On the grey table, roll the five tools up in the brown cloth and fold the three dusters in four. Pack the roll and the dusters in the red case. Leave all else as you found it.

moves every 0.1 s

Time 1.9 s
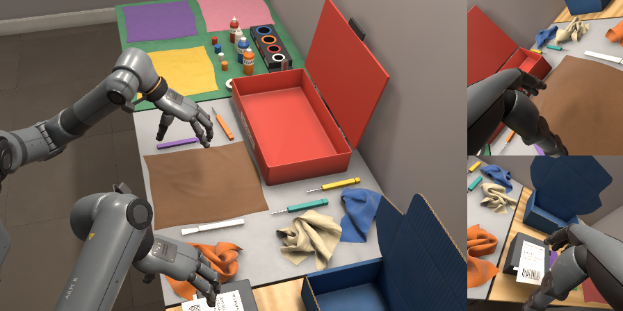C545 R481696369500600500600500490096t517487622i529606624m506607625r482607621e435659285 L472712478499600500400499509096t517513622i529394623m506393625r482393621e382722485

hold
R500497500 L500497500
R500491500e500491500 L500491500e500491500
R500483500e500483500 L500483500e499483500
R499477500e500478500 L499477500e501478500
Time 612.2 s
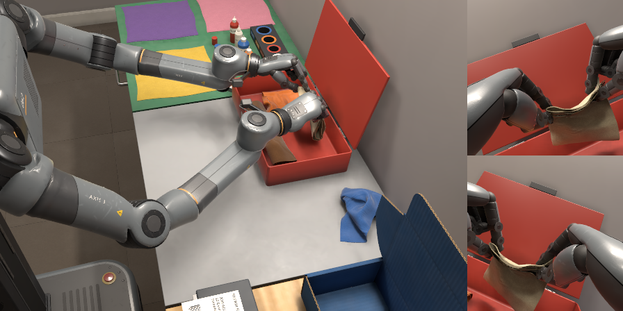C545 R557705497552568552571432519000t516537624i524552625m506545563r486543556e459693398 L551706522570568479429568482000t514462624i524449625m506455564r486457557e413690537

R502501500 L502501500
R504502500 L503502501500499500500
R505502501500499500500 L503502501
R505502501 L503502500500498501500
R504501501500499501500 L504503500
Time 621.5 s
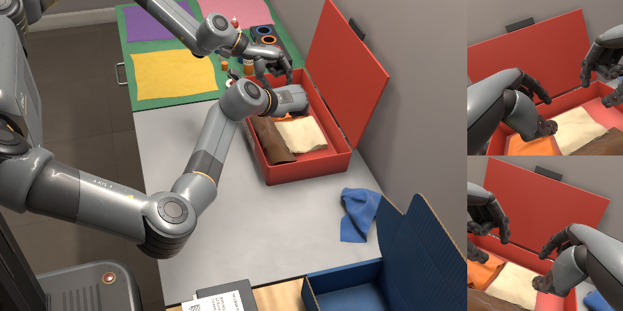C545 R540700491518589542592469525018t517523624i526570625m506543575r487540567e475669380 L533700518537588470408531477017t517476624i526431625m506456575r487459567e415634557

R502499483495495500500
R503499475493493499500
R504499469491491499500
R505499465489490500500e501473474
R507499465489489500500e500470475
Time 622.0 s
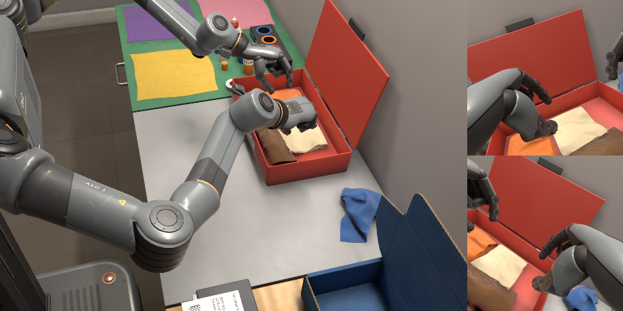C545 R542700475514594530586474544018t517523624i526570625m506543575r487540567e476660369 L533700517537588470408531477017t517476624i526431625m506456575r487459567e415634557

R508499466489489500500
R508501468490489498500
R508502469491489496500
R509505470491489495500
R510507471491489495500
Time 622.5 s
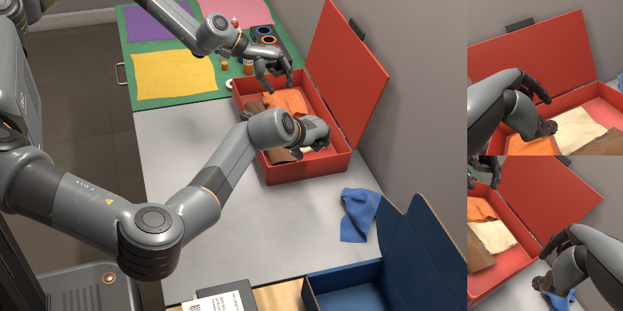C545 R547702457515598515573478565018t517522624i526570625m506543575r487540567e474650359 L533700517537588471408531477017t517476624i526431625m506456575r487459567e415634557

R510510472491489495500
R511512473491489495500
R511513473491489495500
R511514474491489494500e498489496
R513515475491489494500
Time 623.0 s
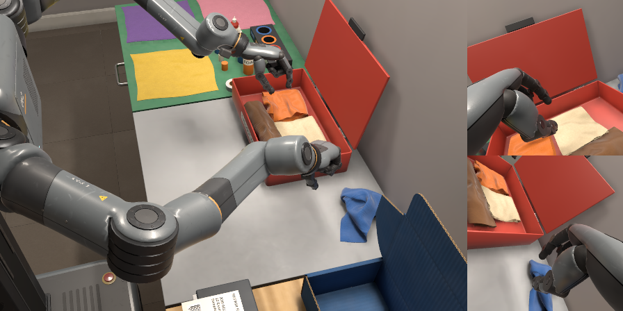C545 R554709442524597503555484582018t517523624i526570625m506543575r487540567e472644355 L534700517537588471408531477017t517476624i526431625m506456575r487459567e415634557

R515517477492489494500
R517522479494490494500
R520523481495491494500
R520523484496492495500
R518520487496493496500
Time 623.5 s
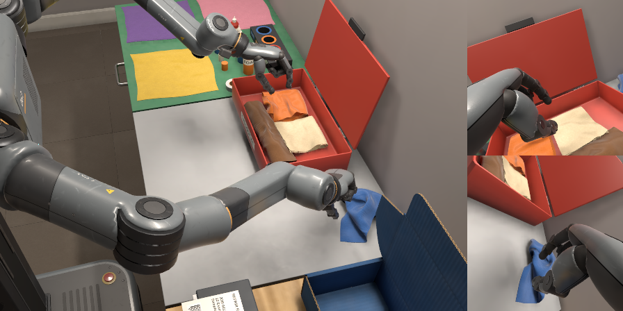C545 R564721431533594499538488592018t517523624i526570625m506543575r487540567e474644358 L534700517537588471408531477017t517476624i526431625m506456575r487459567e416634557

R512515492497495497500
R507509496499497498500
R503504498
hold
hold
R500501499
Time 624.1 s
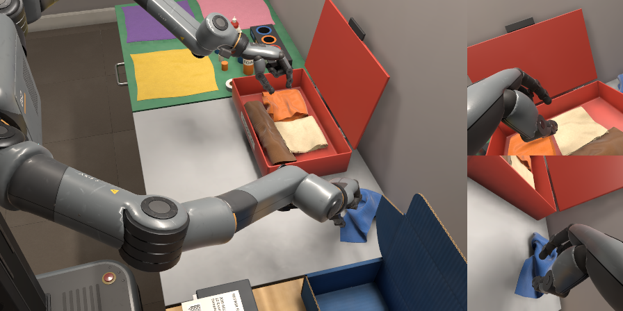C545 R567725430536593499534488593018t517523624i526570625m506543575r487540567e475648361 L533700517537588471408531477017t517476624i526431625m506456575r487459567e416634557

R501502499
R501505498
R501507497499501500500
R502509497
R502510498500501500500
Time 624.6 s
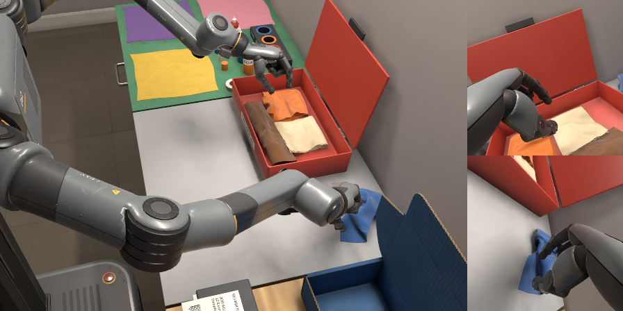C545 R568728428536593497535489593018t517523624i526570625m506543575r487540567e475649362 L533700517537588471408531477017t517476624i526431625m506456575r487459567e416634557

R502512498
R503512498
R503510499
R502508501
R502506500
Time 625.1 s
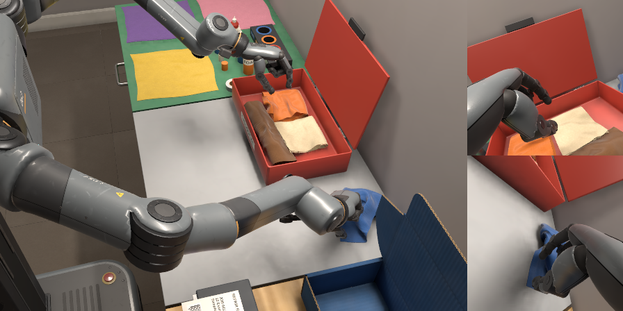C545 R569734428536593497536489593018t517523624i526570625m506543575r487540567e476654365 L534700517537588471408531477017t517476624i526431625m506456575r487459567e416634557

R501504500
hold
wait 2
R500500499
R500501500
R500502500
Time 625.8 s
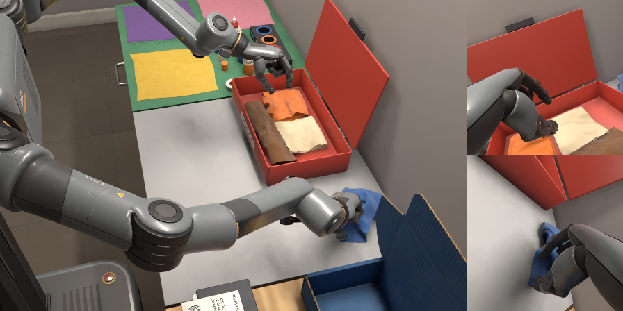C545 R570735428536593497536489593018t517522624i526570625m506543575r487540567e476655366 L533700517537588471408531477017t517476624i526431625m506456575r487459567e416634557

R500503500
R500503500
R500503500
hold
hold
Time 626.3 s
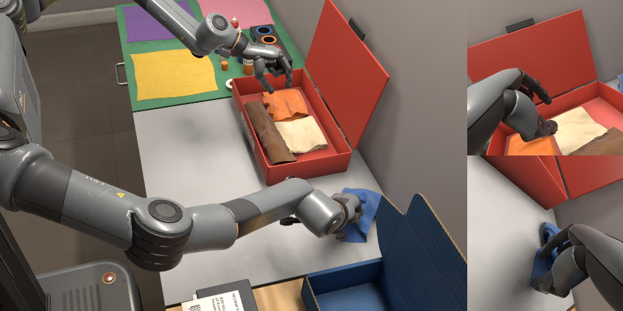C545 R570736428536593497536489593018t517523624i526570625m506543575r487540567e476655366 L533700517537588471408531477017t517476624i526431625m506456575r487459567e416634557

R500504500t500499500
hold
R500504500501500500500
hold
Rt501499500
R500503499500500500500
hold
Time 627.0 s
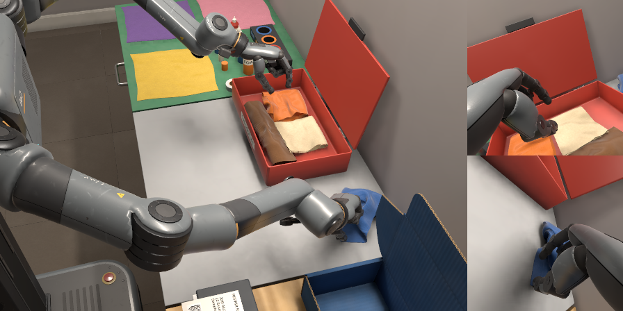C545 R570736428536593497536489593018t516523623i526570625m506543575r487540567e476655366 L533700517537588471408531477017t517476624i526431625m506456575r487459567e416634557

R500503500
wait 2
Rt500504500i499494500
hold
R500504500t500505500i499494500
Rt501504500i499494500
Rt501504500i499494499
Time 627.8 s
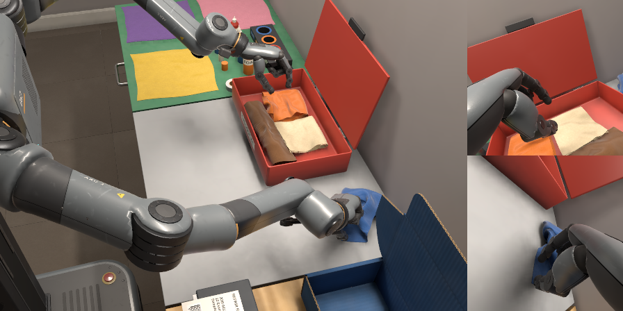C545 R570736428536593497536489593011t516526623i525563625m506543575r487540567e476655366 L533700517537588471408531477017t517476624i526431625m506456575r487459567e416634557

Rt501504500i499493499
Rt501505500i499494500
Rt501505500
Rt501505500i499495500
Rt501505500i499494499
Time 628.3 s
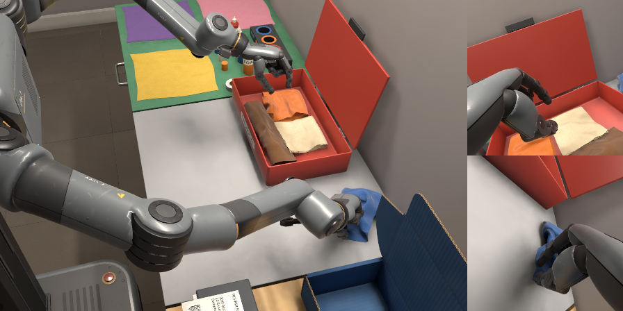C545 R570736428536593497536489593001t516531624i524555625m506543575r487540567e476656366 L533700517537588471408531477017t517476624i526431625m506456575r487459567e416634557

Rt501505500i499494499 L500500500
Rt501505500i500494499
R499504500t501505500i500495499
Rt501506500
Rt501506500
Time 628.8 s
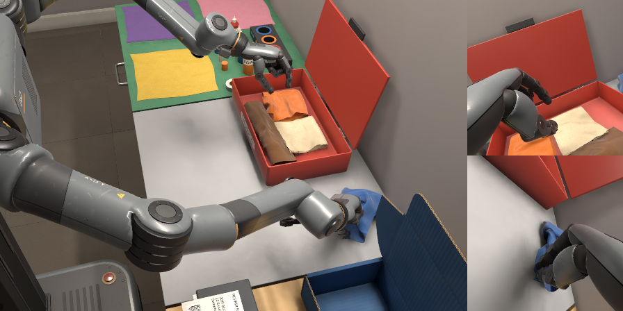C545 R570736428536593497536489593000t516537624i524548624m506543575r487540567e476656366 L533700517537588471408531477017t517476624i526431625m506456575r487459567e415634557

Rt501507500
Rt501508499
Rt502505499
Rt502509497i499494498m500500499r500500499
Rt503512496i499490496m500500497r500500497
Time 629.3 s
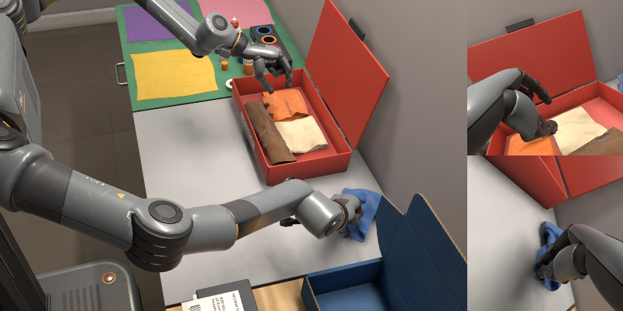C545 R570736428536593497536488593000t515541624i524549624m506543575r487540566e476656366 L533700517537588471408531477017t517476624i526431625m506456575r487459567e415634557

Rt503512496
Rt503513496i499490496m500500497r500500497
R499503500i499490496m500500497r500500497
Rm500500497r500500497
R499504500m500500497r500500497
Rm500500497r500500497
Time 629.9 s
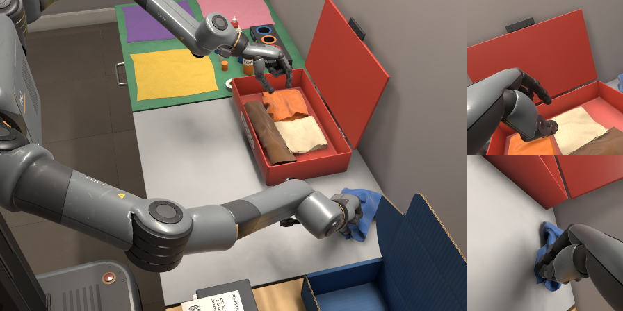C545 R570736428536593498536488593000t513542624i523547624m506544568r487541559e476656366 L533700518537588471408531477017t517476624i526431625m506456575r487459567e415634557

Rm500500497
Rm500500497r500501498
Rm500500497
Rm500501498r500501499
Rr500501499
Rr500501499
Rr500501499
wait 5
R498503500
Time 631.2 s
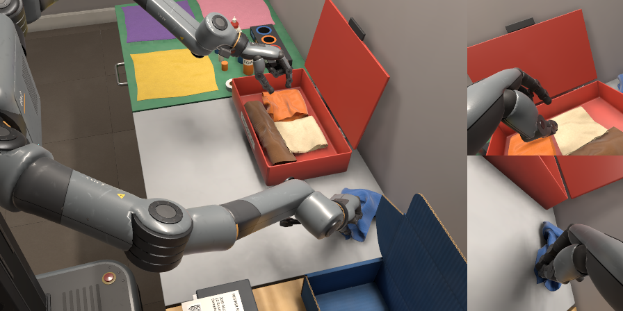C545 R570736428536593498536488592000t513542624i524547624m506545564r486543556e476656366 L533700517537588471408531477017t517476624i526431625m506456575r487459567e415634557

R495503499
R491503498499500502500
R486503496499499503500
R481502496499499504500
R478502495499499504500
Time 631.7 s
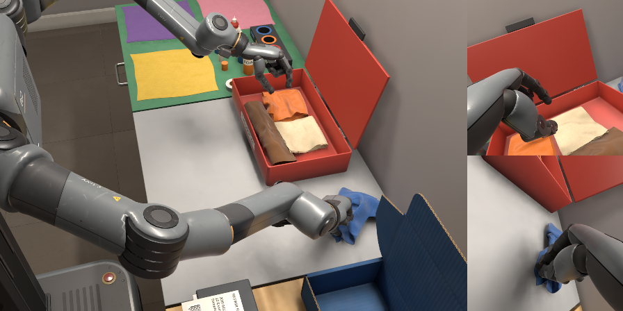C545 R563736427532595497536491593000t513542624i523547624m506545564r486543556e474653362 L533700517537588470408531477017t517476624i526431625m506456575r487459567e415634557

R476502495499499504500
R476501496499499505500
R476501496500498506500
R476501496500498506500
R476500496500499506500
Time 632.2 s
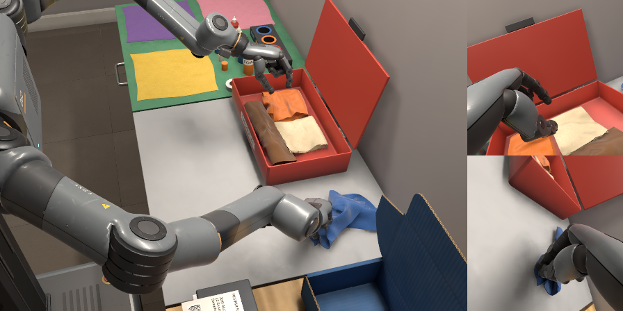C545 R550736424523597497534495594000t513542624i523547624m506545564r486543556e471649354 L533700517537588470408531477017t517476624i526431625m506456575r487459567e415634557

R476500496500499506500
R477499497500498506500
R477500497501498506500t504510497i499493497
R477500498501499505500t504507498i500495498m500500501r500500501
R477500498500499505500m500500502r500499502
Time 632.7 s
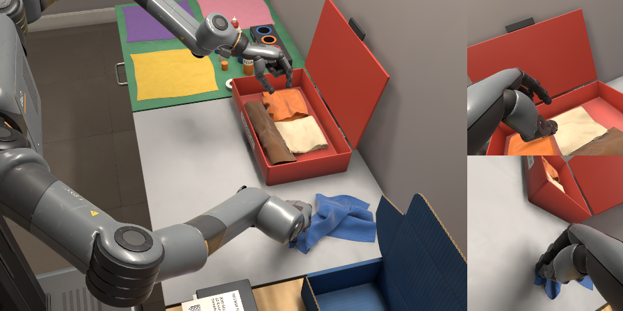C545 R537736422514599498532497595000t514542624i524549624m506545564r486543557e467646347 L533700517537588470408531477017t517476624i526431625m506456575r487459567e415634557

R477500498500499505500m500500503r500499503
R477499498500498505500
R477499499500498504500m500500502
R477499499500498504500r500500501
R477500499500498504500t503508498i499493497
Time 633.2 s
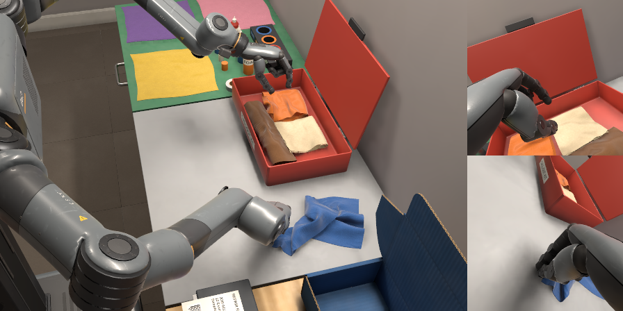C545 R524736421506600498529500596000t514542624i524549624m506544567r487542560e463644342 L533700517537588470408531477017t517476624i526431625m506456575r487459567e415634557

R477501500501498503500t503509498i499492497m500500499
R477502500501499503500t504510497i499491496m500500498r500500499
R479502501500499503500t503501500i500502501m500499502r500499501
R484502501500499503500m500499505r500499504
R489502501i500501500m500500506r500499505
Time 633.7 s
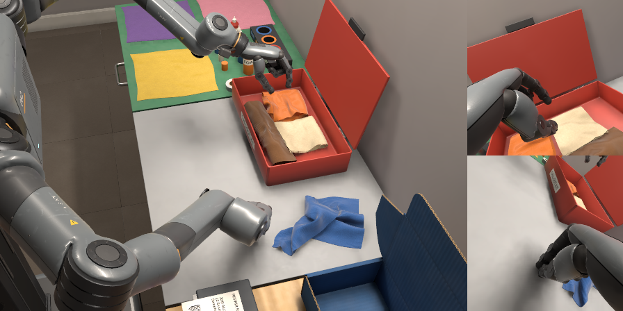C545 R513736421501600499527500596000t514542624i524551625m506543570r487541562e460642339 L533700517537588471408531477017t517476624i526431625m506456575r487459567e415634557

R494502500m500500505r500499504
Rr500500503
Rt503501499m500500502r500500502
hold
Rt502501499
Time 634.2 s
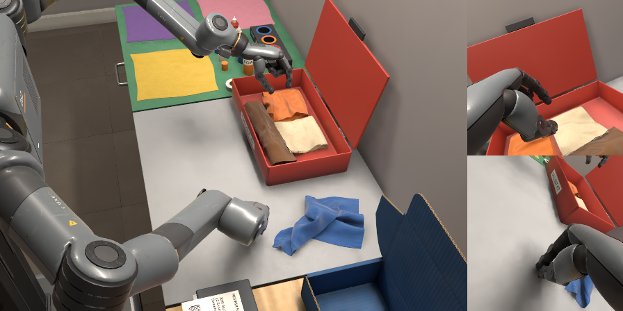C545 R512736422500600499527500596000t514540624i524549624m506544574r487540566e460642338 L533700518537588471408531477017t517476624i526431625m506456575r487459567e415634557

Ri500502501
Rt502501500
Rt502502499i500501500
Rt503504499i500498499
Rt503505499i500497499m500500499r500500499
Rt502502500i500502501m500500498r500500498
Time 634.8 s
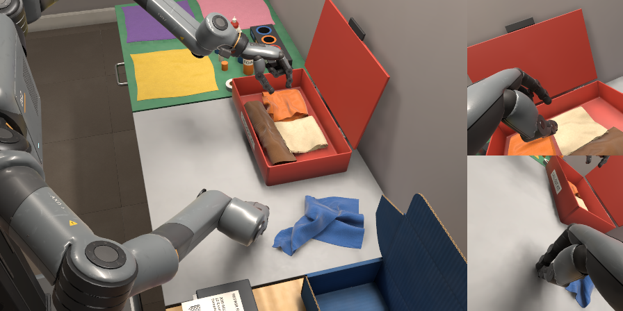C545 R512736422500600499527500596000t514541623i524548624m506544574r487540566e460642338 L533700517537588471408531477017t517476624i526431625m506456575r487459567e415634557

Rt502501500i500503501m500500499r500500499
Rt502502499i500501500
Rt502503499i500499499
Rt502505499i500497499
Rt502503499i500500499m500500499r500500499
Rt502501500i500503501
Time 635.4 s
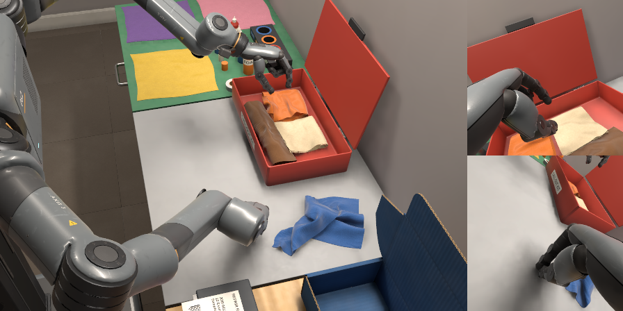C545 R512736421500600499527501596000t514541623i524549624m506544573r487540565e460642338 L533700517537588471408531477017t517476624i526431625m506456575r487459567e415634557

Rm500500501r500500501
Rt502502499i500501500m500500501
Rt502504499i500497499r500500501
Rt502506498i500496498m500500498r500500498
Rm500500497r500500497
Rt502503499i500500499m500500497r500500497
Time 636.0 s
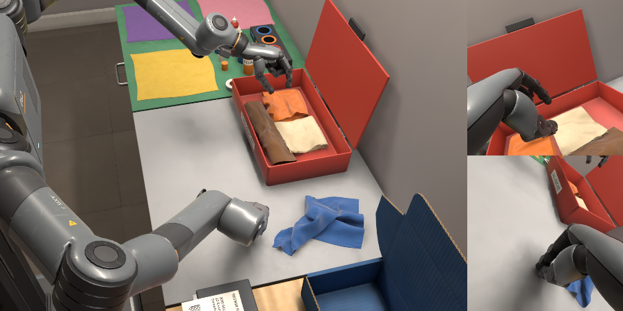C545 R512736421500600499527501596000t513541623i524548624m506544572r487540564e460642338 L533700517537588471408531477017t517476624i526431625m506456575r487459567e415634557

Rt502500500i501504501m500500499r500500499
Rm500500502r500500502
hold
Rt502503499i500501500m500500502
Rt502505498i500498499m500500499r500500499
Rm500500498r500500498
Rt501501500i500503501
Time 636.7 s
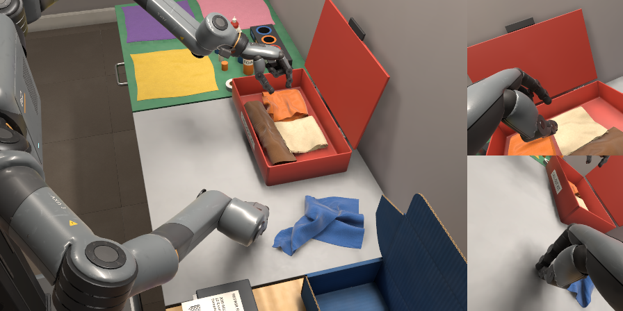C545 R512737421500600499527501596000t513541622i524548624m506544571r487540563e460642338 L533700517537588471408531477017t517476624i526431625m506456575r487459567e415634557

Rt501501500
Rm500500501r500500501
Rt502504498i500499499m500500501
R501499500t501502499i500501500
R501497500t501488501i502515503m500500501r500500501
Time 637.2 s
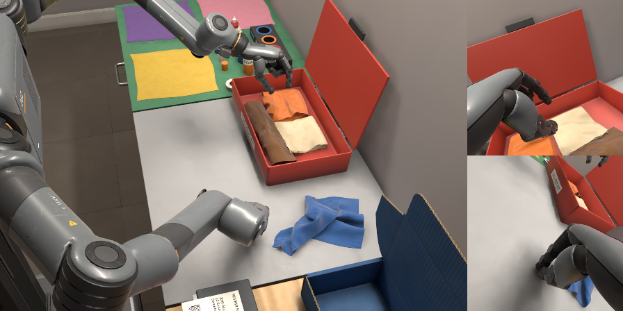C545 R512736421500600499527501596000t513540622i524548624m506544572r487540564e460642338 L533700517537588471408531477017t517476624i526431625m506456575r487459567e415634557

R501492500t499472501i503529503m500500503r500500502
R501487501t501468500i503535501r500500503
R504483502500499500500i502525499
R506481503t502490500i501513498
R510482503i500504498
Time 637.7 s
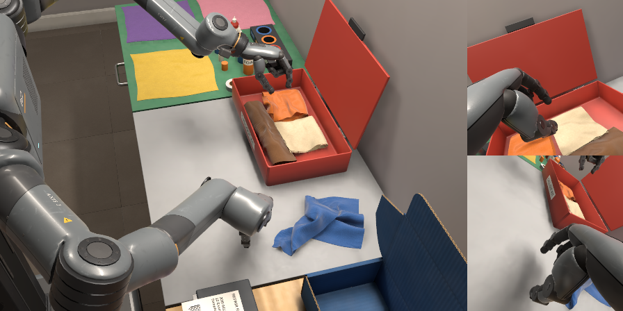C545 R514728422500600499526501596041t515507623i527585626m506544575r487540567e459639338 L533700517537588471408531477017t517476624i526431625m506456575r487459567e415634557

R515484505t501500500i500500499
R518488506
R520490507
R520492507500499500500t501500500
R521494507t501501501i500499500
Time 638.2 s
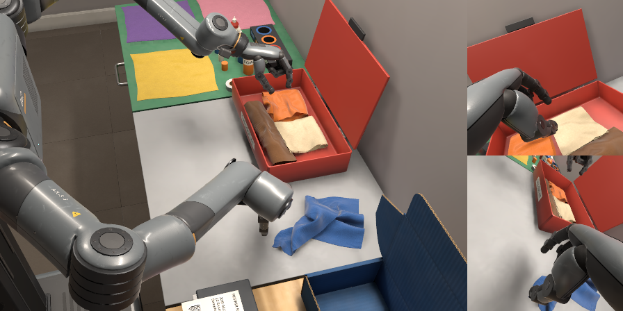C545 R525722426500600499526501597040t516508623i527585625m506544575r487540567e463640342 L533700517537588471408531477017t517476624i526431625m506456575r487459567e415634557

R521496507
R521497507e513503516
R521498507500499500500
R521499507
R521500508
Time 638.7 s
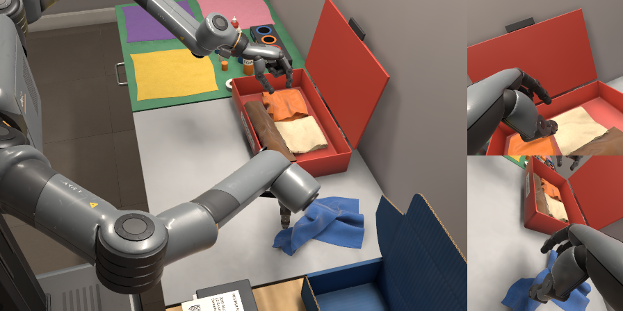C545 R536721430500600499525501597039t516509624i527584625m506544575r487540567e469643350 L533700517537588471408531477017t517476624i526431625m506456575r487459567e415634557

R522501507
R522501507
R522501507
R521502507500499500500
R521503508
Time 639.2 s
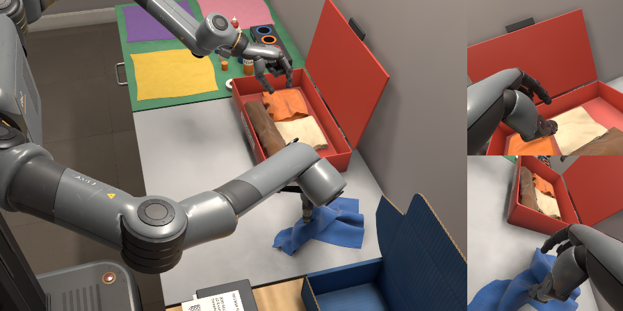C545 R549722434499600499524501597039t516509624i527584625m506544575r487540567e475648361 L533700517537588471408531477017t517476624i526431625m506456575r487459567e415634557

R518507507
R512511504
R506513502
R503509501
R502505500
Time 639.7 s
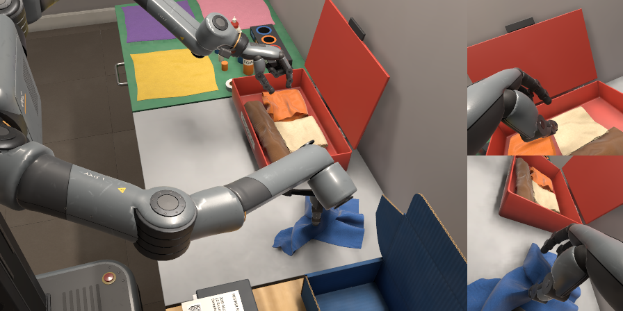C545 R554727436499600499524501597039t516509624i527584625m506544575r487540567e477653370 L533700517537588471408531477017t517476624i526431625m506456575r487459567e415634557

hold
hold
hold
R500501500
R500502500
R500505500e501499503
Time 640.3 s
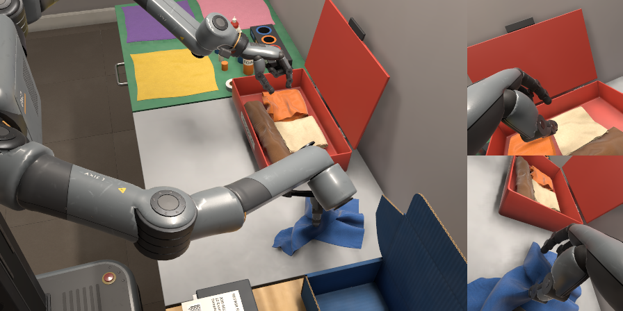C545 R554728436500600499524501597039t516509624i527584625m506544575r487540567e477654370 L533700517537588471408531477017t517476624i526431625m506456575r487459567e415634557

R500507500
R500509500
R500511500i500498500
R500509501t501504500i500494500m500500498r500500498
R500508501t501508499i500491499m500500497r500500497
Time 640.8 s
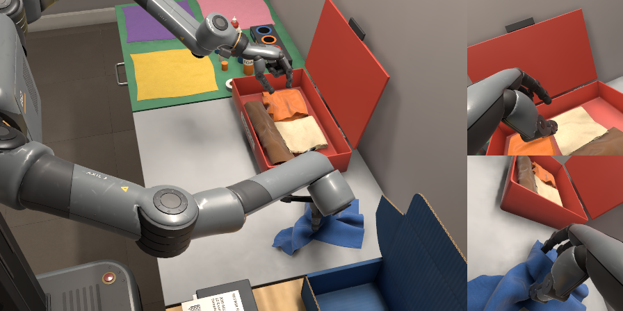C545 R554733436500600499524501597037t517509624i527582625m506544574r487540566e478656373 L533700517537588471408531477017t517476624i526431625m506456575r487459567e415634557

R500506500t500508499i499491499m500500497r500500497
R500504500t500506499i499493499m500500497r500500497
Rt500504500m500500497r500500497
Rm500500497r500500497
Rr500501498
